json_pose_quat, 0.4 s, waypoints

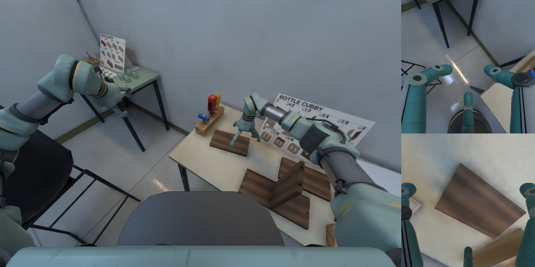R 594 -232 90, -1 0 -100, 28 96 0, 142, tips 0 -96 138, 83 48 138, -83 48 138. L 575 338 340, 60 10 -80, 65 -64 41, 64, tips 0 40 146, 35 -20 146, -35 -20 147. Base. Head 0 49. Camera 105 1 687, 66 0 -76, 0 -100 0
{"right": {"position": [0.594, -0.232, 0.090], "rotation": [0.004, -0.140, -0.990, 0.000], "gripper": 0.142, "thumb": [0.000, -0.096, 0.138], "index": [0.083, 0.048, 0.138], "middle": [-0.083, 0.048, 0.138]}, "left": {"position": [0.575, 0.338, 0.340], "rotation": [0.090, 0.854, 0.412, 0.306], "gripper": 0.064, "thumb": [0.000, 0.040, 0.146], "index": [0.035, -0.020, 0.146], "middle": [-0.035, -0.020, 0.147]}, "base": [0.000, 0.000, 0.000], "head": [0.001, 0.852]}

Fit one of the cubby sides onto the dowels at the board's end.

{"right": {"position": [0.603, -0.237, 0.005], "rotation": [0.001, -0.179, -0.984, 0.000], "thumb": [0.000, -0.095, 0.138], "middle": [-0.082, 0.048, 0.138]}}
